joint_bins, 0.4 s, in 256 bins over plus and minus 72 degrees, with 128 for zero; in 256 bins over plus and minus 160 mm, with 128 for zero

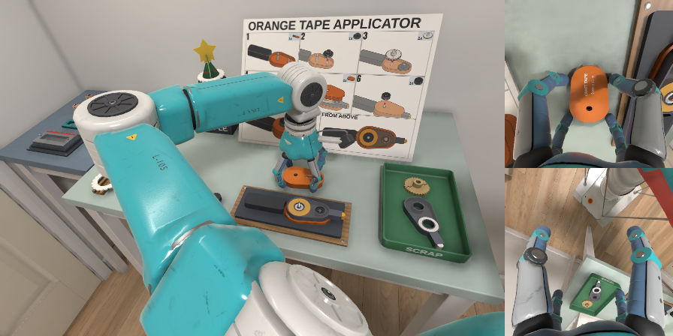R joints 108 21 -68 107 106 -90 19, 287 43 152, 0 0 -100, 0 100 0, 126, tips 0 -73 123, 72 0 123, 0 72 123, -72 0 123. L joints 44 89 -45 107 -89 83 -88, 409 461 16, 0 0 -100, -47 -88 0, 78, tips 0 46 123, 45 0 123, 0 -45 123, -45 0 123. Torso joints 352. Camera 17 249 465, 55 49 -68, 57 -81 -12

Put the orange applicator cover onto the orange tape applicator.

128 128 128 128 128 128 128 255 128 128 128 128 128 128 128 128 128 128 128 128 128 128 128 128 128 128 128 126 128 122 127 119 128 127 128 137 127 137 128 127 128
